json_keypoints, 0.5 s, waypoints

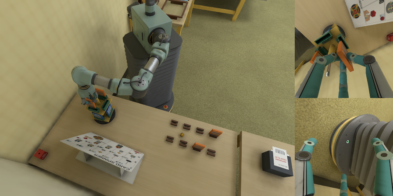R -78 -313 407, -12 48 -87, 42 82 39, 142, tips 0 -82 147, 71 41 147, -71 41 147. L 581 298 1031, 14 -8 -99, 71 70 4, 10, tips 0 16 146, 9 -7 144, -8 -7 144. Base. Camera 470 894 1820, -22 -48 -85, -90 44 -1
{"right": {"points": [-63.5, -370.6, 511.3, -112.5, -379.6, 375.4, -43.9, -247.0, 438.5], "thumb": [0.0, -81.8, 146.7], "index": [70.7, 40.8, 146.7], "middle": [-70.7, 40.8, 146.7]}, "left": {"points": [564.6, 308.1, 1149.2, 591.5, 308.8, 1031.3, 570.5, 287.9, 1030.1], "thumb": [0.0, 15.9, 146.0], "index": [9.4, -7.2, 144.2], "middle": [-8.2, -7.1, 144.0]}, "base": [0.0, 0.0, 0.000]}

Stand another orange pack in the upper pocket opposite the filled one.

{"right": {"points": [-63.6, -370.4, 511.4, -112.6, -379.4, 375.4, -44.0, -246.8, 438.5], "middle": [-70.7, 40.8, 146.8]}, "left": {"points": [563.9, 308.6, 1142.0, 587.9, 305.8, 1024.0, 573.9, 291.5, 1023.2], "thumb": [0.0, 10.1, 143.3], "index": [7.2, -3.9, 142.7], "middle": [-5.5, -3.1, 142.1]}, "base": [0.0, 0.1, 0.000]}
